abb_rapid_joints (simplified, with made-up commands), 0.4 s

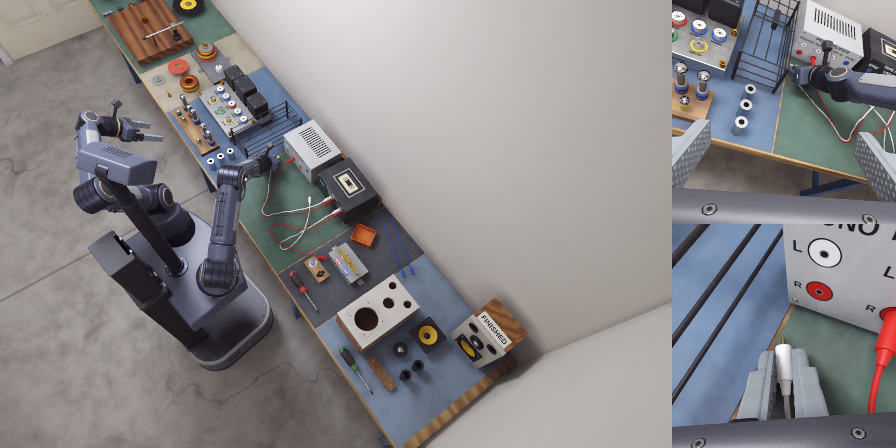R joints -44 78 -18 73 77 -11 118, 620 175 18, 68 26 -69, 35 -94 0, 12. L joints 49 -42 -18 117 32 81 113, 209 359 388, 76 -24 -61, -5 -95 31, 110. Torso joints 530. Base. Camera -70 -846 1779, 34 30 -89, 72 -69 4
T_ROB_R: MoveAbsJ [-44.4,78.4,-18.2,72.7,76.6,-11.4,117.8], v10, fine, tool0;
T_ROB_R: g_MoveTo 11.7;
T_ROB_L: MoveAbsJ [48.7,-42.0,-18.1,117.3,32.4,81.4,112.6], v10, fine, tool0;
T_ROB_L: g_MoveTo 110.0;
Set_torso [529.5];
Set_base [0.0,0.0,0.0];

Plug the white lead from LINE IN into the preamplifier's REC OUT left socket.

T_ROB_R: MoveAbsJ [-46.9,73.9,-17.1,74.5,98.3,-21.5,104.0], v150, fine, tool0;
T_ROB_R: g_MoveTo 0.4;
